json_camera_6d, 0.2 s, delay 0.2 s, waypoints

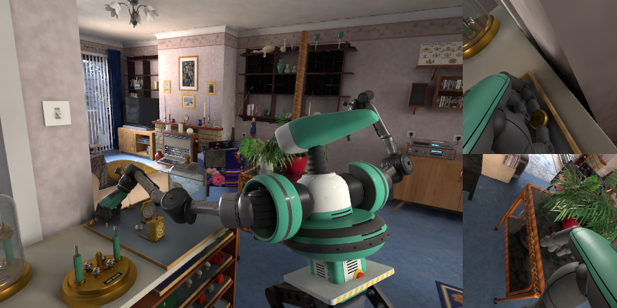R 527 -85 1253, -3 97 23, -47 -21 86, 96, tips 15 -12 123, 21 106 124, 4 106 125, -13 107 122, -28 104 102. L -509 271 1054, -15 94 31, 63 -15 76, 10, tips 17 -28 106, 18 -63 107, 6 -44 72, -10 -40 64, -21 -39 58. Base. Camera 1332, 4 -97 -22
{"right": {"position": [0.527, -0.085, 1.253], "rotation": [-0.881, 0.083, -0.466, -0.472, -0.213, 0.856], "gripper": 0.096, "thumb": [0.015, -0.012, 0.123], "index": [0.021, 0.106, 0.124], "middle": [0.004, 0.106, 0.125], "ring": [-0.013, 0.107, 0.122], "little": [-0.028, 0.104, 0.102]}, "left": {"position": [-0.509, 0.271, 1.054], "rotation": [-0.766, -0.303, 0.567, 0.626, -0.153, 0.765], "gripper": 0.010, "thumb": [0.017, -0.028, 0.106], "index": [0.018, -0.063, 0.107], "middle": [0.006, -0.044, 0.072], "ring": [-0.010, -0.040, 0.064], "little": [-0.021, -0.039, 0.058]}, "base": [0.000, 0.000, 0.000]}

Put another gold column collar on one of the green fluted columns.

{"right": {"position": [0.527, -0.086, 1.253], "rotation": [-0.887, 0.078, -0.456, -0.461, -0.215, 0.861], "gripper": 0.096, "thumb": [0.015, -0.012, 0.123], "index": [0.021, 0.106, 0.124], "middle": [0.004, 0.106, 0.125], "ring": [-0.013, 0.107, 0.122], "little": [-0.028, 0.104, 0.102]}, "left": {"position": [-0.508, 0.250, 1.049], "rotation": [-0.763, -0.301, 0.572, 0.631, -0.153, 0.761], "gripper": 0.000, "thumb": [0.017, -0.033, 0.104], "index": [0.019, -0.057, 0.105], "middle": [0.006, -0.043, 0.070], "ring": [-0.010, -0.040, 0.061], "little": [-0.021, -0.040, 0.054]}, "base": [0.000, 0.000, 0.001]}
